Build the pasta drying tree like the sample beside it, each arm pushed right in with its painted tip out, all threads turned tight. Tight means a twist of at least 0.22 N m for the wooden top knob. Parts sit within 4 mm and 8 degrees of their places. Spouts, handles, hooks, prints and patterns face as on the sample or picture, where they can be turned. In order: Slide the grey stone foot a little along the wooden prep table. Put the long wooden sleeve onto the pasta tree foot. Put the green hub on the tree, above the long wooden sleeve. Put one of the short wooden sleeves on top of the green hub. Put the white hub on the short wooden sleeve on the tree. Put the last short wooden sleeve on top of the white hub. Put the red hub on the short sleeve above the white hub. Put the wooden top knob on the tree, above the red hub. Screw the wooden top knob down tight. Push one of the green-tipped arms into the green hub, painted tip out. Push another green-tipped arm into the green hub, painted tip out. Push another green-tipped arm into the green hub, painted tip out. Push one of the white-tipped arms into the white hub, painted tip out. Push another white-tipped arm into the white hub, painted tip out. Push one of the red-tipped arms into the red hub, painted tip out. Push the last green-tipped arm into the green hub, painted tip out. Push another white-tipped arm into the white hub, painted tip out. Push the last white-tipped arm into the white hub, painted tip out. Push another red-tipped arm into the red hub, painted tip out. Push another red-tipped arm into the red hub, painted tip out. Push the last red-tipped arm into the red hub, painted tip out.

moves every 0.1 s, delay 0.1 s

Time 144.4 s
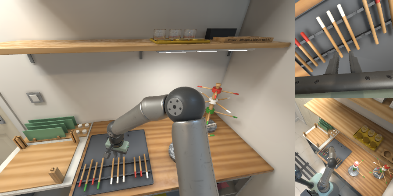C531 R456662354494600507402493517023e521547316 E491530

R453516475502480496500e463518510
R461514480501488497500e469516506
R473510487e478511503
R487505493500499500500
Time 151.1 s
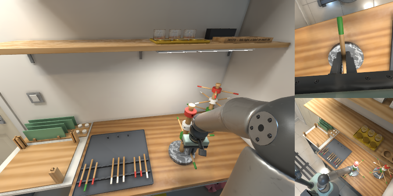C530 R554646350501600508400500507009e545530276 E491530

R503500505501496501500
R484500504501522500500
R496499504501504499500e501501500
R516499504501478500500
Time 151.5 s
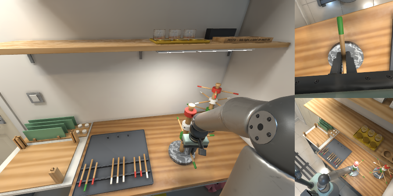C531 R554646350501600508400500507009e545530276 E491530

R504500505501495501500
R484500504501522499500
R495499504501505499500
R514499504501480500500
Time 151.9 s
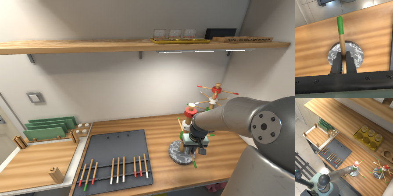C531 R554646351502600508400501507009e546531276 E491530

R504499505501495501500
R486499504501519500500
R496500505501505499500
R513500505501482500500
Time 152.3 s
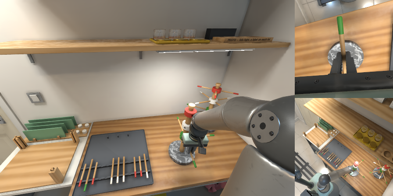C531 R554646351501600508400500505009e546531277 E491530

R504499505501495501500
R487499504501518500500
R496499505501505499500
R512500505501483500500e512502500
